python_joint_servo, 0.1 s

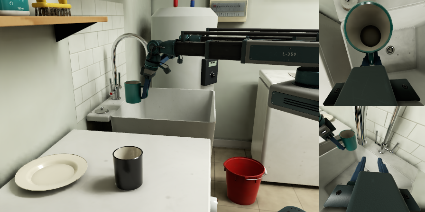R joints -25 188 219 53 -63 -71, 813 368 1039, 12 83 -54, 99 -14 0, 36. L joints 29 124 119 -3 -75 11, 658 527 937, 19 16 -97, 64 -77 0, 11. Torso joints 680. Camera -421 1181 1297, 78 -54 -31, -57 -82 -1
right.servo_j([-0.432, 0.188, 0.219, 0.918, -1.096, -1.242])
right.gripper.move(0.036)
left.servo_j([0.515, 0.124, 0.119, -0.048, -1.317, 0.185])
left.gripper.move(0.011)
torso.move(0.680)

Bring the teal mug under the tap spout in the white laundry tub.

left.servo_j([0.480, 0.125, 0.120, -0.016, -1.314, 0.058])
left.gripper.move(0.000)
